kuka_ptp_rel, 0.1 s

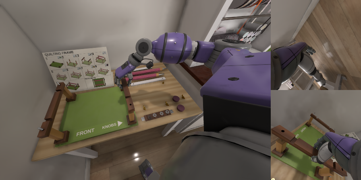R joints 84 73 -65 112 100 -56 -34, 444 -227 955, 1 1 -100, 42 91 1, 22, tips 15 27 124, 24 64 126, 6 64 126, -10 43 56. L joints 15 27 -96 34 96 -33 76, -195 247 483, -65 -65 -40, 31 -70 64, 96, tips 15 12 123, 21 -106 124, 4 -106 125, -13 -107 122. Torso joints 443. Base. Head -40 50. Camera 140 -50 1323, 49 -42 -76, -64 -76 0

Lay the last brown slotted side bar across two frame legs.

R: PTP_REL {A1 -0.72, A2 -0.13, A3 -0.25, A4 -0.23, A5 -0.36, A6 0.74, A7 -0.39}
R: GRIP(7.3)
